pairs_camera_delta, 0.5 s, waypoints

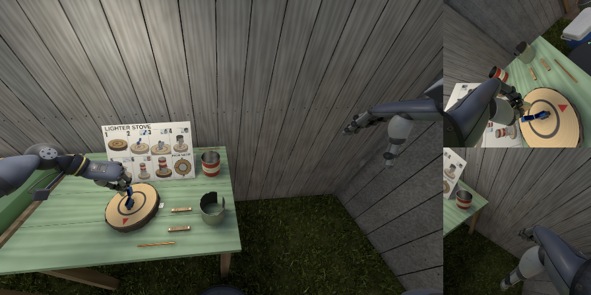R 347 -6 356, 0 76 65, -9 -65 75, 96, tips 15 -12 123, 21 106 124, 4 106 125, -13 107 122, -28 104 102. L -375 150 552, -3 66 76, -98 13 -15, 6, tips 15 -35 124, 24 -56 125, 7 -56 126, -10 -42 56, -22 -42 51. Base. Camera 650, 0 -76 -65

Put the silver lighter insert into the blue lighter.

R: position x=+0 y=+0 z=+0 | L: position x=-12 y=+40 z=+32 rotation rx=+0.0 ry=+4.4 rz=+4.3 grip=-6 thumb thumb_x=+1 thumb_y=-12 thumb_z=-4 index index_x=-1 index_y=+6 index_z=-2 middle middle_x=-1 middle_y=+7 middle_z=-3 ring ring_x=+0 ring_y=+0 ring_z=+0 little little_x=+0 little_y=+0 little_z=+0 | base forward=+0 left=+0 turn_left=+0.0
